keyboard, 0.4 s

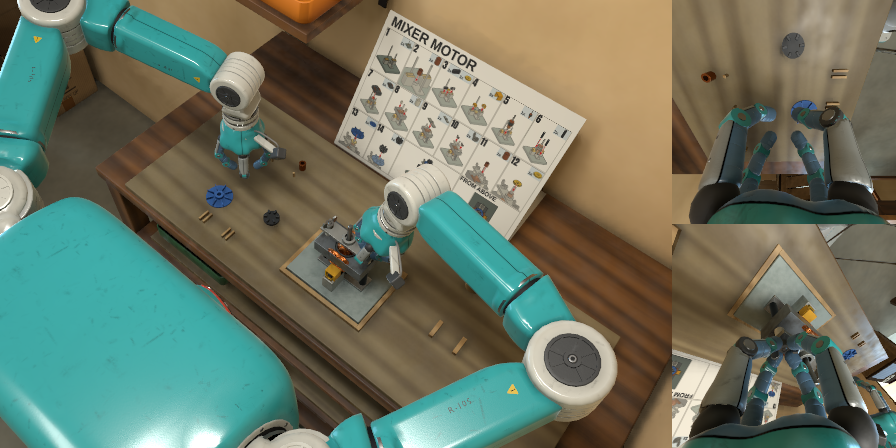R 105 880 524, -20 97 17, -73 -26 63, 9, tips 0 -12 123, 14 0 123, 0 11 123, -11 0 125. L -118 914 721, -1 100 2, 8 2 -100, 29, tips 0 21 123, 21 0 123, 0 -21 124, -21 0 123. Base. Camera 1034, 5 84 54, 100 -6 0

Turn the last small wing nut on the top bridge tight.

R> k10 e48 j8 x9 thumb 0 8 -6 index -10 0 -8 middle 0 -9 -7 ring 12 0 -10 L> x1
